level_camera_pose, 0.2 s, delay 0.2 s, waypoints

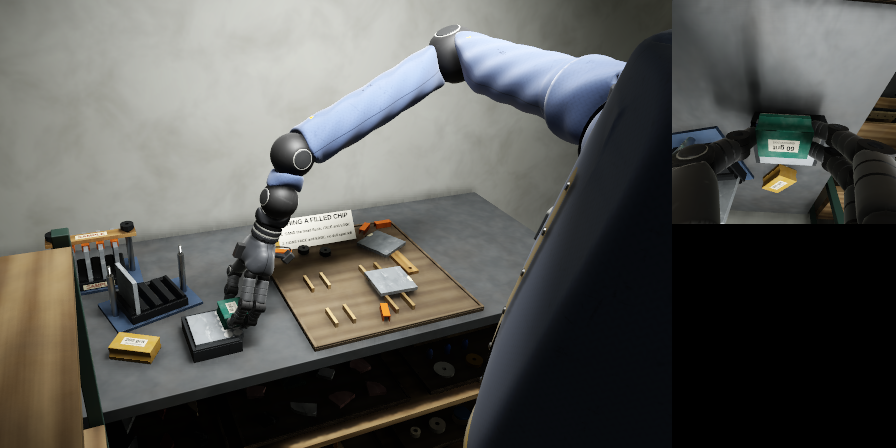R -178 740 1002, -34 93 -15, 41 0 -91, 60, tips 0 -42 176, 15 41 177, -15 41 178. Camera 1654, 3 46 89, 100 -5 0
R455685500466593485541500409060t500500500i500500500m500500500

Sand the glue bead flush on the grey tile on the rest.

R456686499465592484542500409045t500524494i500480496m500480496
